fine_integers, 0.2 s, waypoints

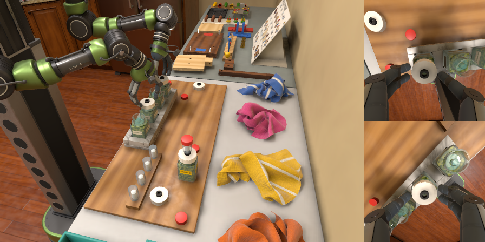R 406 35 137, 0 -1 -100, -65 -76 0, 55, tips 0 -37 145, 12 35 146, -12 36 147. L 405 216 136, 0 0 -100, -20 -98 0, 55, tips 0 36 145, 12 -35 146, -12 -36 146. Base. Camera 740 -679 650, -21 75 -63, 97 25 -3
40560,3493,13688,29425,-10864,65,5494,0,-3660,14519,1152,3493,14616,-1151,3595,14653,40478,21599,13560,31236,-3201,-62,5508,0,3648,14532,1152,-3522,14634,-1151,-3617,14642,0,0,0

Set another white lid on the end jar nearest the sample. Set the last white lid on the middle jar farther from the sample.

41363,1779,17635,29648,-10218,55,5924,0,-3960,14519,1152,3793,14616,-1151,3795,14653,40763,21858,16397,31386,-603,-74,5958,0,3948,14532,1151,-3822,14634,-1152,-3817,14642,5,3,3
